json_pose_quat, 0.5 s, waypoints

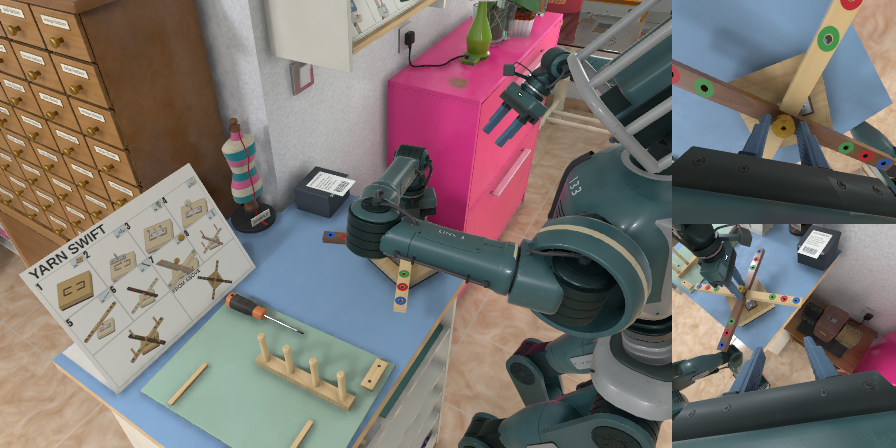R 401 -247 238, 38 52 -77, 81 -59 0, 55. L 454 38 89, -1 0 -100, -75 -66 1, 37. Base. Camera -50 834 909, 52 -57 -64, -77 -64 -6
{"right": {"position": [0.401, -0.247, 0.238], "rotation": [0.155, -0.838, -0.425, -0.305], "gripper": 0.055}, "left": {"position": [0.454, 0.038, 0.089], "rotation": [0.002, 0.911, -0.413, -0.003], "gripper": 0.037}, "base": [0.000, 0.000, 0.000]}

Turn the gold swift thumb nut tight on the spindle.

{"left": {"rotation": [-0.002, 0.991, 0.137, -0.004]}}
